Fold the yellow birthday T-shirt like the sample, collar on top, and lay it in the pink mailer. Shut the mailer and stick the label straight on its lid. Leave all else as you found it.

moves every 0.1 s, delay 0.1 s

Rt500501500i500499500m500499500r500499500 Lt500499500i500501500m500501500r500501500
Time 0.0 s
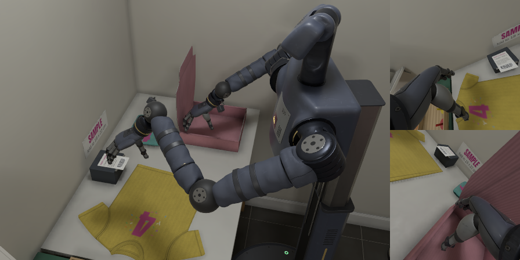C540 R507794609500600500400500497096t515488623i521606624m504606625r487607622l472604602e600706627 L445741506500600500600500503096t515512623i521394624m504394625r487393622l472396602e510720441

R501498498t500509501i500491501m500491500r500491500l500493504 L501502498t500491501i500509501m500509500r500509500l500507504
R503494496500501500500t500511501i500487501m500488500r500488500l500491505 L502505494500501500500t500488501i500513501m500512500r500512500l500509505
R506488491500503500500t500515501i500486501m500488500r500488500l501491504 L505512487500503500500t500485501i500514501m500512500r500512500l501509504
R509480485500505500500t500513500i500488500m500488500r500488500l501490504 L508519480500505500500t500487500i500512500m500512500r500512500l501510504
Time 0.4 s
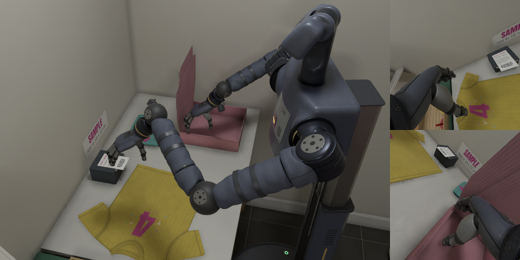C540 R508791608500600500400500499079t515500624i521592626m504595625r488595622l472596607e603707626 L446744504500600500600500501078t515500624i521408626m504405625r488405622l472404607e511722438

R510477478500507500500t500512500i500489500m500488500r500488500l500492502 L511526474500506500500t500488500i500511500m500512500r500512500l500508503
R509478473500508500500t500513500i500489500m500488500r500488500l500487502 L513529471500506500500t500487500i500511500m500512500r500512500l500513502
R505486468500508500500t500511500i500489500m500488500r500488500l500487500 L515532470500507500500t500489500i500511500m500512500r500512500l500512500
R500495463500507500500t500505500i500498500m500499500r500494500l500494500 L516533470500507500500t500495500i500502500m500501500r500506500l500506499
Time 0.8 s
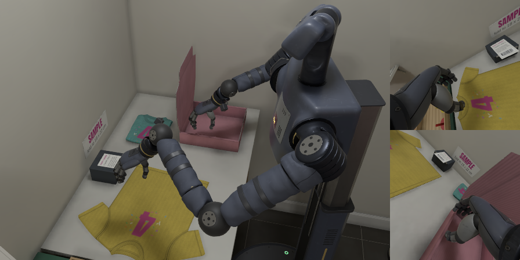C540 R512783596500600500401500510049t515515624i521578626m504580625r488580622l473581609e611715619 L452756492500600500600500491048t515484625i521422626m504420625r488420622l473419610e518730424

R494501459500506500500t501518497i500491499m500496499r500495500l500496500 L517531471500506500500t501482497i500509499m500504499r500505500l500504499
R491503456500505499500t500499500i500498500m500499500 L518528474500505500500t500501500i500502500m500501500l500502500
R488504455500504500500t501512498i500490499m500493499 L519526476501505499500t501488497i500510498m500507499e521507469
R486506455500504500500t500494501i500502500m500497500 L518524477500505499500t499506501i500498500m500503500
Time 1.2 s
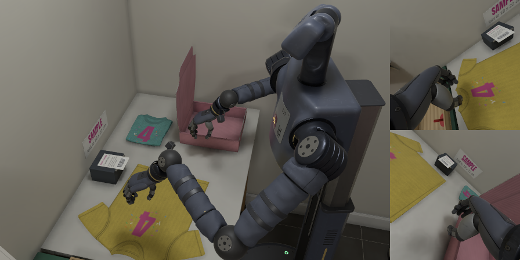C540 R509784578500600500402500519036t515523624i521572625m504576625r488575622l472577609e605732609 L460769480500600500599500483036t516477624i521428625m504424625r488425622l473423609e529736410

R486507455500504500500 L517524478500505500500
R485508456500504500500 L516526479500505500500
R485511457500505500500e477532463 L514530478500505500500
R486513459499505500500 L512534478500506500500
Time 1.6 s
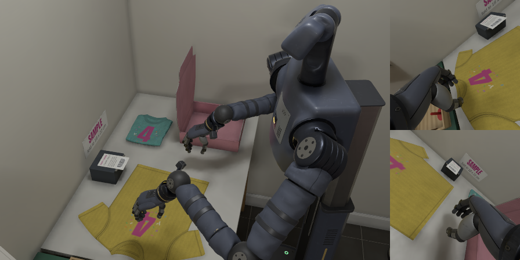C540 R502787559500600500403500526040t515520624i521574625m504574625r488575622l472577609e595749594 L467781471500600500597500475039t515480624i521426625m504426625r488425622l473423609e538737399

R488519466499505500500 L508539479500506500500
R491526475500505500500 L503542482500505500500
R495531484500503500500 L499540486500503500500
R497533491500502500500 L497536491500502500500
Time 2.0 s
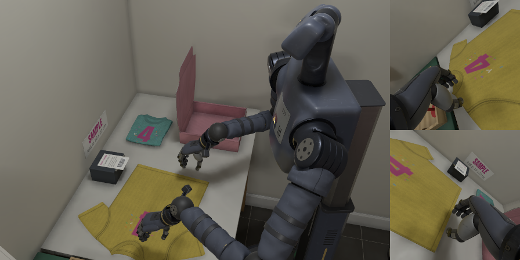C540 R498798547500600500405500532040t515519624i521574625m504574625r488575622l472577609e591756580 L468798462500600500595500468040t515480624i521426625m504426625r488425622l473423609e545739395

R498528495500502500500 L496527495500502500500
R499519497 L497517497
R500510499 L498509498
hold
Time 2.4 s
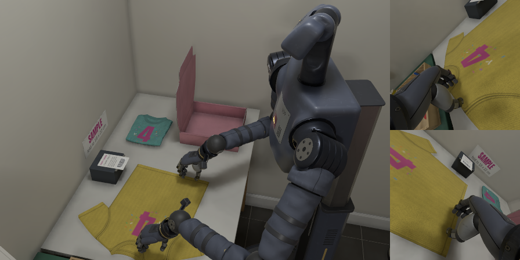C540 R497807545500600500406500534040t515519624i521575625m504574625r488575622l472577609e591757577 L467807461500600500594500466040t515480624i521426625m504426625r488425622l473423609e545741397

hold
R500500501
L500500500
R500503500 L500503500
R500508500 L500508500
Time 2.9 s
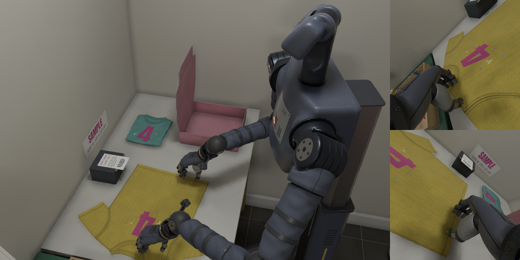C540 R497807545500600500406500534040t515519624i521575625m504574625r488575622l472577609e591757577 L467807461500600500594500466040t515480624i521426625m504426625r488425622l473423609e545741397

R500511500 L500511500
R500512500 L500512500
R500509500 L501509500
hold
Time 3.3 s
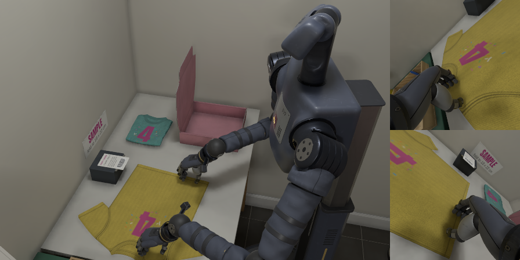C540 R497812545500600500406500534040t515519624i521575625m504574625r488575622l472577609e591758576 L467812461500600500594500466040t515480624i521426625m504426625r488425622l473423609e546742399

hold
hold
R501500500 L500501500
R500502500 L500502500
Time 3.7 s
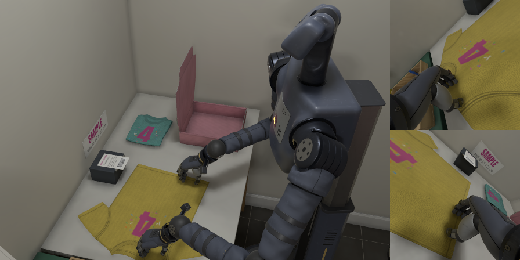C540 R497812545500600500406500534040t515519624i521575625m504574625r488575622l472577609e591758576 L467813461500600500594500466040t515480624i521426625m504426625r488425622l473423609e546742399

R500503500 L500503500
R500503500
R500503500 L500501500
R500503500 L500501500
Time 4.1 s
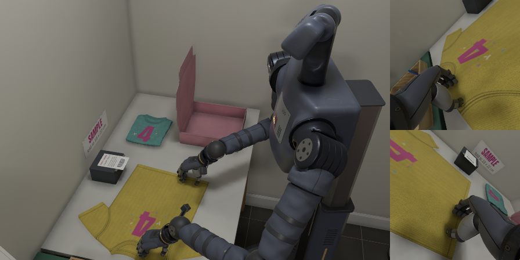C540 R497814545500600500406500534040t515519624i521574625m504574625r488575622l472577609e591758576 L467813461500600500594500466040t515480624i521426625m504426625r488425622l473423609e546743399

R500504500 L500502500
R500505500 L500502500
Rm500500501 L500502500
L499503500
Rt500501500
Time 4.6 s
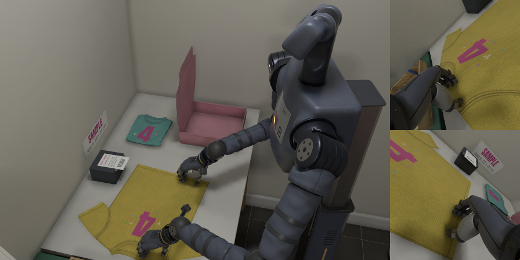C540 R497814545500600500406500534040t515519624i521574625m504574625r488575622l472577609e591758576 L467814461500600500594500466040t515480624i521426625m504426625r488425622l473423609e546743399

R501504500m500501501 Lt501501500
L500503500
Ri500500501 Lm500500501
hold
Li500500501m500499501
hold
Rt500504500i500494499m500496500r500495500l500497500 Lt500496500i500504500m500504500r500504500l500504500
Rt500505500i500493499m500495500l500496500 Li500506500m500505500r500505500l500505500
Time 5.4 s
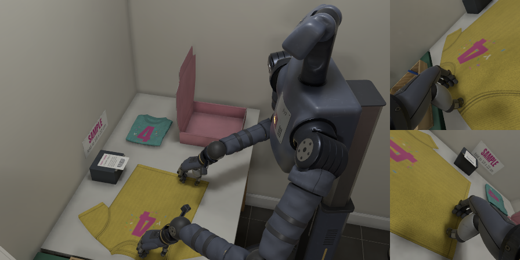C540 R497814545499600500406499534039t515520624i521573626m504573625r488574622l472576609e591758576 L467814461499600500594501466039t515480624i521427626m504427625r488426622l472424609e546743399

Rm500495500r500495500l500496500 Lt500495500i500507500m500505500r500505500l500505500
R501505501t500504500i500495500m500495500r500495500l500496500 Lt500496500i500506500m500505500r500505500l500505500
Rt500504500i500496500m500495500r500495500l500495500 Lt500496500i500507500m500505500r500505500l500505500
Ri500496500m500495500r500495500l500495500 Lt500496500i500507500m500505500r500505500l500505500
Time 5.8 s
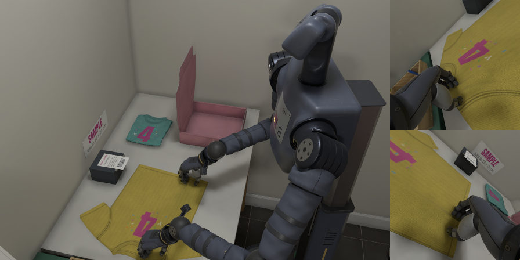C540 R497814545500600500406500533028t515523624i521566625m504566625r488567622l472570609e591758576 L467814461499600500594501466027t515476624i521434626m504434625r488433622l472431609e546743399

R500504501t500505500i500495500m500495500r500495500l500495500 Lt500496500i500507500m500505500r500505500l500505500
Rt500505500m500495500r500495500l500494500 Lt500496500i500507499m500505500r500505500l500505500
Rt500505500i500496500m500496500r500495500l500494500 Lt500495500i500507499m500505500r500505500l500505500
Rt501506500i500495500m500496500r500494500l500494500 Lt500495500i500506500m500505500r500505500l500505500
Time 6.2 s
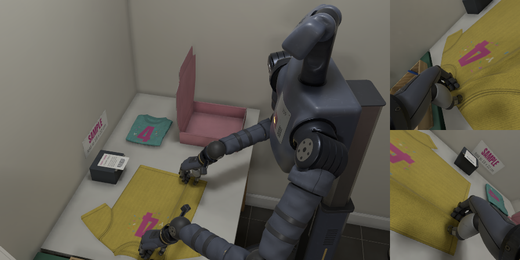C540 R497814545500600500406500533019t514527624i521561625m504560625r488561622l472563610e591758576 L467814461499600500594501466016t515472624i521442625m504440625r488439622l472437609e546743399

Rt501506500i500495500m500496500r500494500l500494500 Lt500495500i500505500m500505500r500505500l500505500
Rt500506500i500495500m500495500r500494500l500494500 L500502499t500495500i500505500m500505500r500505500l500505500
Rt500506500i500495500m500495500r500494500l501494500 Lt500495500i500506499m500505500r500505500l500505500
Rt500507500i500495500m500495500r500494500l501494500 L500503500t500494500i500506499m500505500r500505500l500505500
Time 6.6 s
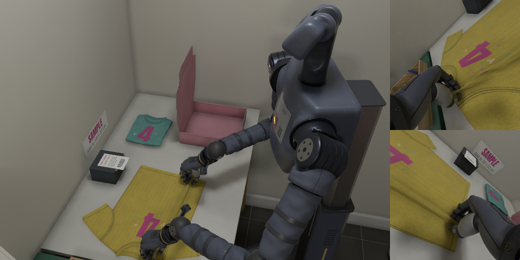C540 R497814545500600500406500533009t515531625i521555626m504555625r487553622l472556610e591758576 L467814461500600500594500466004t516466625i521448626m504446625r488445622l472443609e546743399

R501504501t500507500i500494500m500495500r500494500l500494500 Lt499494500i500505499m500505500r500506500l501505500
Rt500508499i500494499m500495500l500495499 Lt499498500m500505500r500506500l501506500
Rt500508499i500494498m500495500 Lt500489497i499506498m500503499r500505500
Rt501512497i500494498m500497499 Lt502473489i498514494m500507496
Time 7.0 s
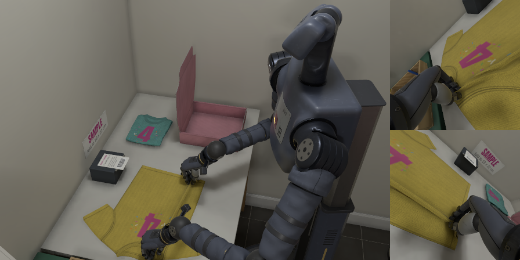C540 R497813545500600500406500533001t514535626i521551626m504551626r487548622l472549609e591758576 L467814461500600500594500466002t515466626i521450626m504450626r487452622l473450609e546743399

Rt503528489i499486494m501493496 Lt505459479i497522489m501511493
R501504501t506542478i497478489m501489493 Lt506456475i497525487m501512493
Rt506545475i496476488m501487493 Li498525487
hold
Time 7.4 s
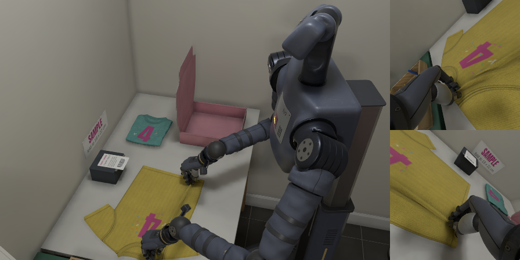C540 R497814545500600500406500534000t514537625i522550626m503551626r487547622l472549609e591758576 L467814461500600500594500466000t516464625i522449626m507450625r487453622l473451609e546743399

Rm502488493 Lt505457476
R501504501i496476487m500487493
hold
L500504500
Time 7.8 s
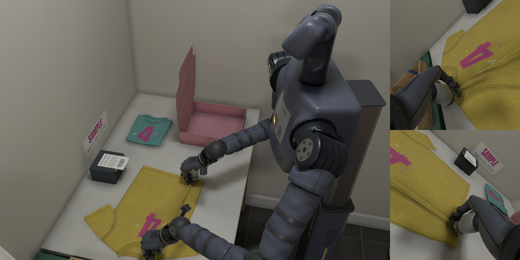C540 R497814545500600500406500534000t514538625i522550626m504551626r487547622l472549609e591758576 L467814461500600500594500466000t516464625i521449626m508450625r487453622l473451609e546743399

hold
R500505501
L500503500
R501504501
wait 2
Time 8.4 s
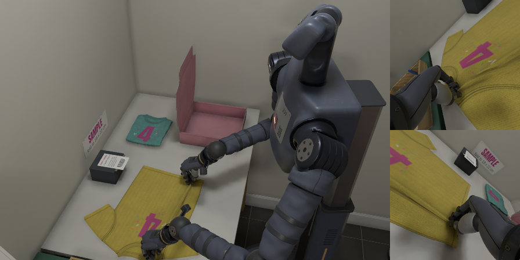C540 R497814545500600500406500534000t514539625i522550626m504551626r487547622l472549609e591758576 L467814461500600500594500466000t516464625i521449626m508450625r487453622l473451609e546743399

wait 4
R500502501 L499501500
R500500501 L499499500
R499495502 L498493500
R498489503 L496488500
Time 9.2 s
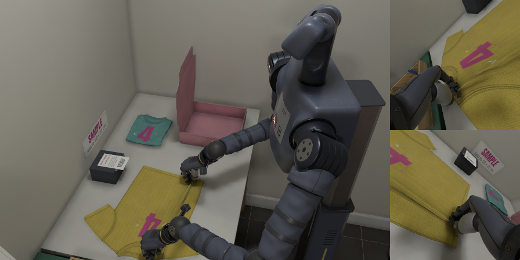C540 R497813545500600500406500534000t514539625i522550626m503551626r487547622l472549609e591758576 L467813461500600500594500466000t516464625i521449626m508450625r487453622l473451609e546742399

R496484503m502486492 L494484501
R494483504 L493482502500501499500
R490484504 L490483503
R489486504t508542476m504486493 L488485504500500500500
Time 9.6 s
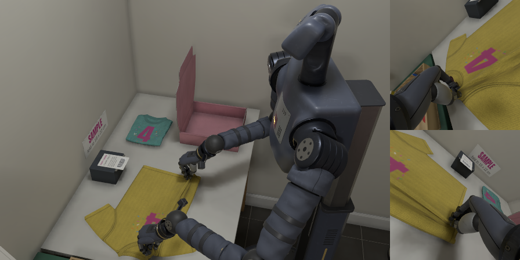C540 R494806547500600500406500534000t513540624i522549625m501551626r487547622l472549609e589758577 L464805462501600500594499466000t516464625i521449626m508450625r487453622l473451609e543740399

R488487504 L488488504
R489490504 L490490504
R492493503 L493493503
R496496502 L495496501
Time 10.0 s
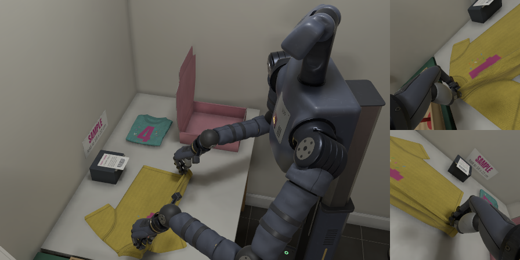C540 R490801548500600500406500534000t513541624i522550625m503552627r487547622l472549609e585758578 L459801464501600500594499466000t516464625i521449626m508450625r487453622l473451609e539739400

R498499501500501500500
L499499500
hold
L500500500
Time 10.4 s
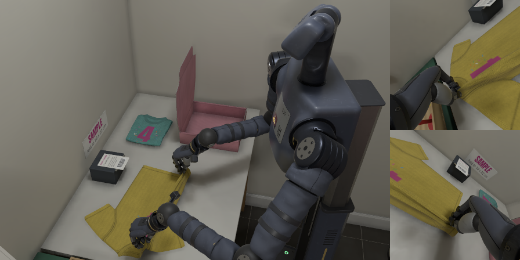C540 R489801549500600500406500534000t513541624i522550625m503552627r487547622l472549609e584758577 L459801464501600500594499466000t516464625i521449626m508450625r487453622l473451609e539739400

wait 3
R499497500 L498498500
R496494501 L496495501
R491490503 L492490503
R488486505 L488485505
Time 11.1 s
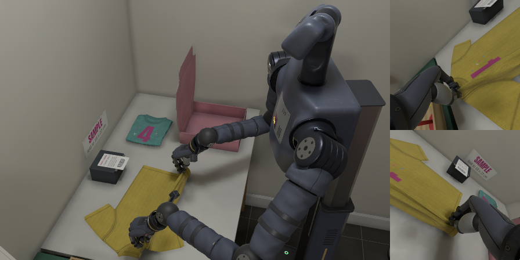C540 R488799549500600500406500534000t513541624i522550625m503552627r487547622l472549609e582758577 L457799464501600500594499466000t516464625i521449626m508450625r487453622l473451609e537738401

R485482506 L484482506
R483480506 L483480506
R482479506e479497505 L482479506
R482479506500499500500 L482479506
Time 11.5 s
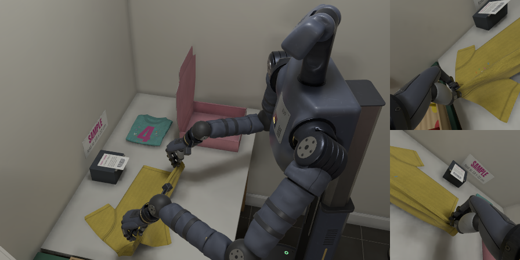C540 R481791551500600500406500534000t513541624i522550625m503552627r487547622l472549609e574758579 L450791467501600500594499466000t516464625i521449626m508450625r487453622l473451609e531735404

R482479507 L483479507
R482479507 L483479506
R482478506 L482478506
R482479506 L482479505
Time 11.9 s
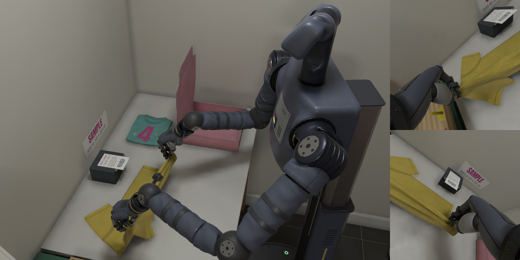C540 R473782554500600500406500534000t513541624i522550625m503552627r487547622l472549609e565756580 L443782470501600500594499466000t516464625i521449626m508450625r487453622l473451609e525731408

R483479506 L482479507500500501500e485487508
R483479506 L483480506
R484481506 L484481506
R486484505 L487484505
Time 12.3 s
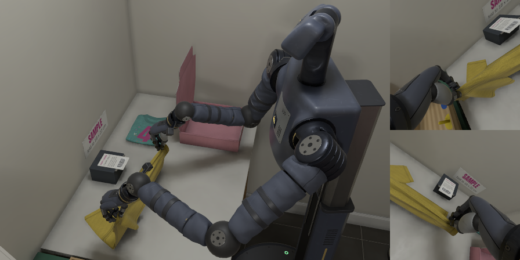C540 R465773557500600500406500534000t513541624i522550625m503552627r487547622l472549609e556754580 L435773472500600500594500466000t516464625i521449626m508450625r487453622l473451609e519726412

R491489503 L491488503
R495493502 L494493502
R498496501
hold
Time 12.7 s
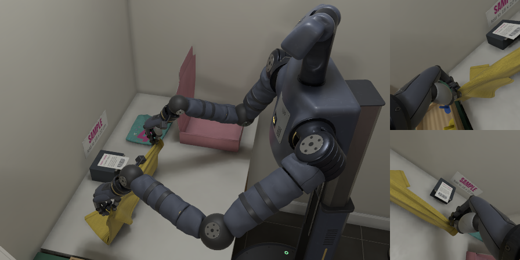C540 R462769558500600500406500534000t513541624i522550625m503552627r487547622l472549609e552753580 L431768474500600500594500466000t516464625i521449626m508450625r487453622l473451609e516723415

R500500500
hold
hold
hold
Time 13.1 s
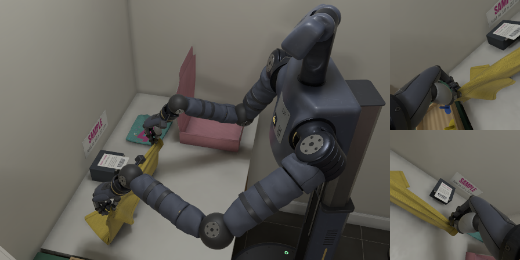C540 R462768558500600500406500534000t513541624i522550625m503552627r487547622l472549609e552753580 L431769474500600500594500466000t516464625i521449626m508450625r487453622l473451609e516724414

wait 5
L500499500
hold
hold
R501501500500500501500 L501501500
R502504499 L502504499501500501500
R504508499501500503500 L504508498501500503500
R506511498502500505500 L505511498502500505500
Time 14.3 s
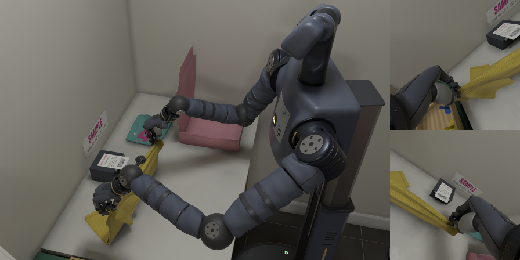C540 R462770558499600500406499534000t513541624i522550625m503552627r487547622l472549609e555753580 L432770473499600501594501466000t516464625i521449626m508450625r487453622l473451609e518725413

R508513497502500506500 L508513497502500506500
R511514496502500507500 L511514496503500507500
R513513496503500507500 L513513495503500507500
R514511495503500507500 L514511495503500507500
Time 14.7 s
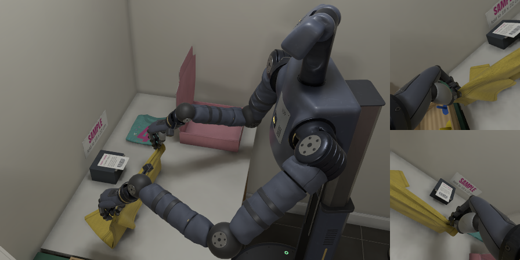C540 R465775557489599503406489533000t513541624i522549625m503552627r487547622l472549609e564756580 L435776472489599504593512466000t516464625i521449626m508450625r487453622l473451609e525731408

R517509494502500507500 L516509494502500507500
R520507493502500507500 L519507493502500507500
R521506493503500507500e527501502 L521506493503500507500
R521506493503500506500 L521506492503500507500
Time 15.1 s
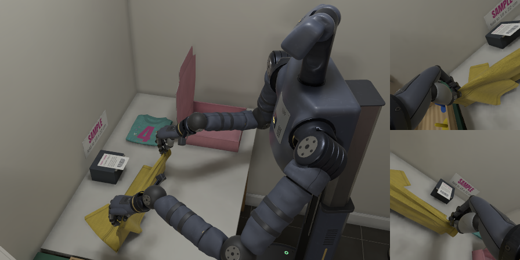C540 R473779554479597507408478533000t513541624i522549625m503552627r487547622l472549609e576757580 L442779470479597508592523467000t516464625i521449626m508450625r487453622l473451609e535737402

R520507493502500506500 L520507493502500506500
R519509493502500506500 L519509493502500506500
R519511494502500506500 L518511494502500506500
R518512494502500506500 L518513494502500505500e524509492
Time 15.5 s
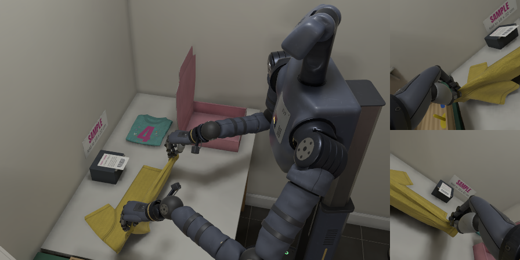C540 R481782551470595511411468532000t513541624i522549625m503552627r487547622l472549609e588757579 L450783467469595511589533468000t516464625i521449626m508450625r487453622l473451609e546741397

R517514494502500505500m502484491 L517514494502500505500e523508494
R516515495502500505500 L516515494502500505500
R515515495502500505500 L516515494502500505500
R516515494502500505500 L516515494502500505500
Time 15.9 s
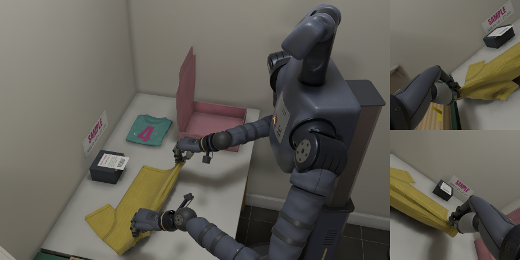C540 R488788549462592514414460531000t513541624i522549625m503552627r487547622l472549609e598756577 L457788464462592514586540469000t516463625i521449626m508450625r487453622l473451609e557745395

R516515494501500505500 L515515494501499505500
R516515495501500504500 L515515495501499505500
R515515495501500504500e514497497 L515515495501500504500
R515516495502500504500e512497497 L515516495502500504500
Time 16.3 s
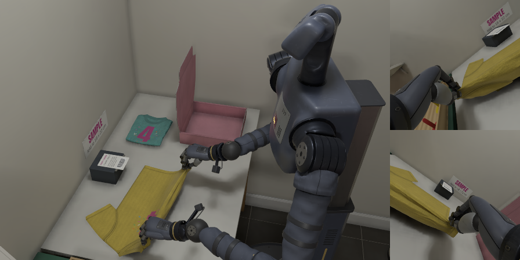C540 R495795546456589515417453530000t513541624i522549625m503552627r487547622l472549609e606755574 L464795462456588516583547470000t516463625i521449626m508450625r487453622l473451609e569750398

R516516495502500503500 L515516495502500504500
R515515495501500503500 L515515495501500504500
R516514494501500504500 L516514494501500504500
R517513494501500504500 L517514494501500503500
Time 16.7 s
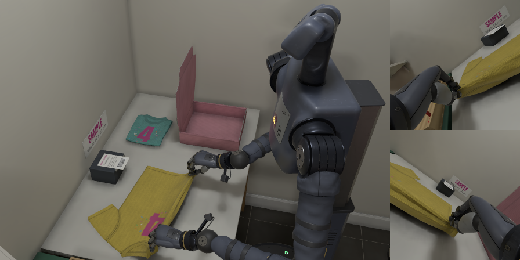C540 R501801544451586517419448528000t513541624i522549625m503552627r487547622l472549609e611753572 L470801460451585518580552471000t516463625i521449626m508450625r487453622l473451609e581754403

R518513494501500503500 L517513494501500503500
R517511495 L517511494
R518510494500500501500 L518511493500499501500
R518510494500500501500 L518509493500499501500
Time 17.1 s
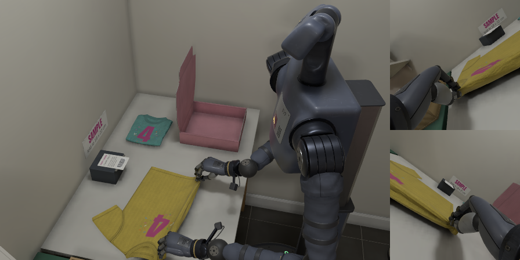C540 R508806541448583518421445528000t513541624i522549625m503552627r487547622l472549609e614752571 L478807457448583519578556472000t516463625i521449626m508450625r487453622l473451609e591756408

R517508494501500501500 L517508494501500502500
R516506495501501501500 L515506495
R511504497 L511505496
R506503497 L506502497
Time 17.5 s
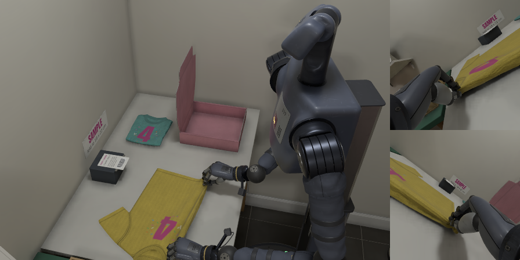C540 R516810539447582519423443528000t513541624i522549625m503552627r487547622l472549609e617751570 L485810454446582519577557472000t516463625i521449626m508450625r487453622l473451609e599756412

R503501499
R501500500 L501500500
hold
hold
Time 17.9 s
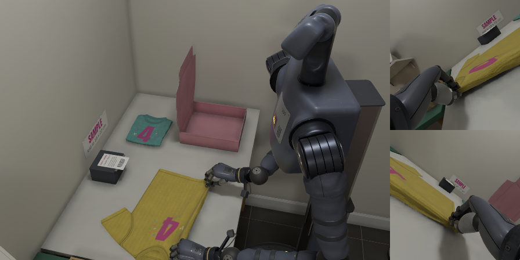C540 R517810538447582519423443528000t513541624i522549625m503552627r487547622l472549609e617750570 L486810454446582519577557472000t516463625i521449626m508450625r487453622l473451609e600756412

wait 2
Rt507538478i496478489m502486492r500501500l500501501 Lt504460478i497524488m497511494r500499500l499499500
Rt504522489i498491495m501496495r499508500l498508501 Lt502475489i499509496m497503497r499492500l498492501
Rt502496499i499511501m501510498r499520502l499514501 Lt500500498i500492499m498488500r499484501l498484501
Rt502483500i500518501m502516499r499520500l500520500 Lt499513500i499484500m501486500r499481501l500481500
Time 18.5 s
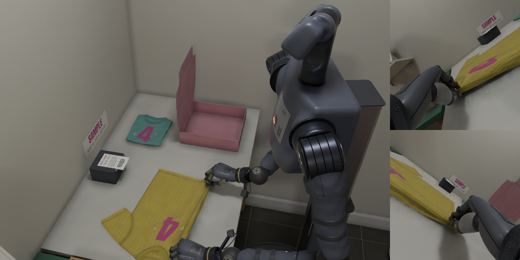C540 R517810538447582519423443528000t513542624i522551626m502554626r487552622l471553610e617750570 L486810454446582519577557472000t516463624i522447626m504448625r487449622l471447610e600756412

Rt502480501i499519500m502516500r501513499l501514500 Lt499516500i499481500m500485499r501488500l501488499
Rt501485501i499513499m501509500r501506498l501508499 Li499487500m500489500r501491499l501493499
Rt500495500i499504499l501504499 Lt500504500i500496499m500495500l501496500
Li500501499l501497500
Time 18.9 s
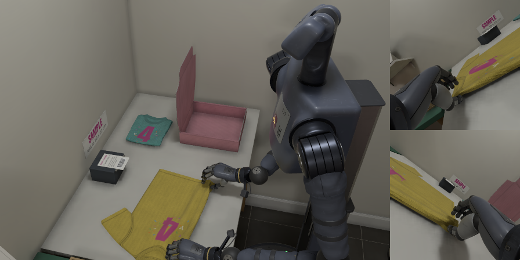C540 R517810538447582519423443528032t515524624i521571625m504570625r487569621l472570609e617750570 L486810454446582519577557472032t515477624i521429626m504431625r487432622l472431609e600756412

Rt500501500l500501500 Lr500499500
Ri500499500
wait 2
R503497499t500497500i500503500m500503500r500503500l500503500 L503498499t500503500i500498500m500497500r500497500l500497500
R506493498 L506493498
